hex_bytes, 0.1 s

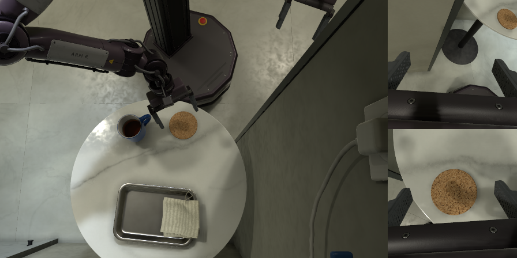R -61 940 219, 28 84 -47, -89 4 -45, 110. L 297 837 454, -30 66 -69, -95 -22 21, 110. Camera 1773, -1 98 18, 100 1 0

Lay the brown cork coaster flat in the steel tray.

78F7DF8C07BC7A083A000800800800800800800000
